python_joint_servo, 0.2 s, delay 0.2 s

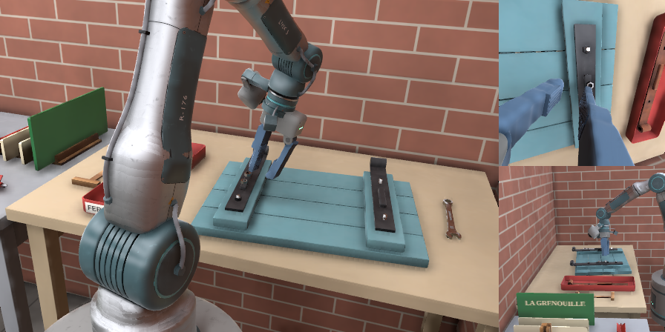R joints 16 11 114 17 61 -11, 456 -54 98, -2 27 -96, 25 93 26, 30. Torso joints 29. Base. Camera -460 -280 518, 88 23 -41, 27 -96 4
arm.servo_j([0.275, 0.200, 1.996, 0.298, 1.060, -0.184])
arm.gripper.move(0.030)
torso.move(0.029)
base.move(0.000, 0.000, 0.000)

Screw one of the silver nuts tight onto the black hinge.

arm.servo_j([0.223, 0.192, 2.050, 0.355, 1.024, -0.502])
